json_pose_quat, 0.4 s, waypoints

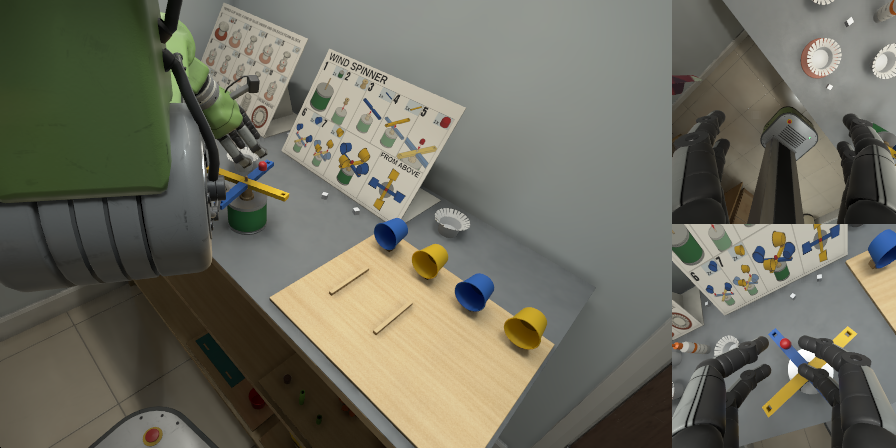R 488 104 172, 58 -10 -81, -47 -85 -23, 32, tips 18 -24 146, 18 24 146, -18 24 146, -18 -24 147. L 374 395 233, 0 0 -100, 64 -77 0, 126, tips 18 74 147, 18 -74 147, -18 -74 147, -18 74 147. Base. Camera -10 -399 568, 67 38 -63, 57 -81 12
{"right": {"position": [0.488, 0.104, 0.172], "rotation": [0.037, -0.911, 0.270, -0.310], "gripper": 0.032, "thumb": [0.018, -0.024, 0.146], "index": [0.018, 0.024, 0.146], "middle": [-0.018, 0.024, 0.146], "ring": [-0.018, -0.024, 0.147]}, "left": {"position": [0.374, 0.395, 0.233], "rotation": [0.001, 0.940, 0.342, -0.002], "gripper": 0.126, "thumb": [0.018, 0.074, 0.147], "index": [0.018, -0.074, 0.147], "middle": [-0.018, -0.074, 0.147], "ring": [-0.018, 0.074, 0.147]}, "base": [0.000, 0.000, 0.000]}

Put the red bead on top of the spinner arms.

{"right": {"position": [0.500, 0.110, 0.165], "rotation": [0.014, -0.911, 0.392, -0.126]}}
